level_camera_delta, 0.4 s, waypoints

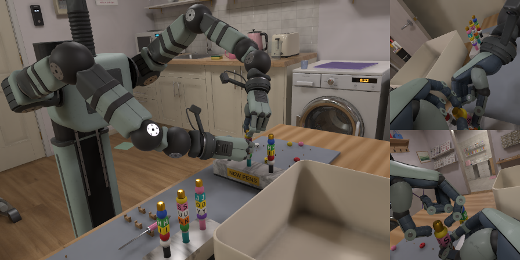R 114 297 719, 55 37 75, 81 0 -59, 3, tips 13 27 104, 14 48 105, 5 37 54, -8 35 48. L 115 271 722, -26 96 -3, -13 -1 99, 9, tips 15 -23 90, 19 -52 91, 6 -37 54, -8 -35 48. Base. Camera 410, -3 32 95, 100 8 0

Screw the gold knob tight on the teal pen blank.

R500500500500500500497t502516494i503483493m500500500r500500500 L500500500500492502506t500502500i496494500m500500507r500501507 B500500500
